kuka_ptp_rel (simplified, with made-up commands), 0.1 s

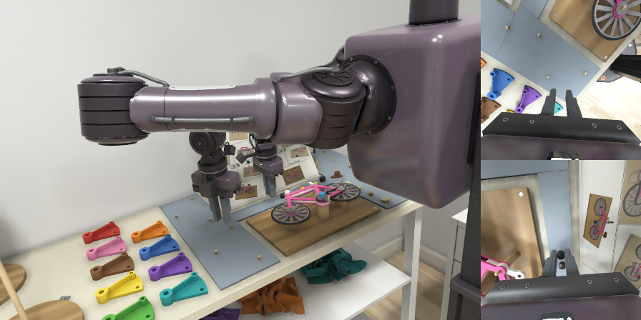R joints 90 -5 -118 55 -66 15 67, 550 26 842, 0 0 -100, 100 -5 0, 15. L joints 112 65 -121 122 -76 2 82, 390 281 930, 0 0 -100, -89 -45 0, 19. Torso joints 738. Base. Camera -305 587 1376, 81 -44 -37, -52 -84 -13

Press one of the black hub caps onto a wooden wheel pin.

R: GRIP(0.0)
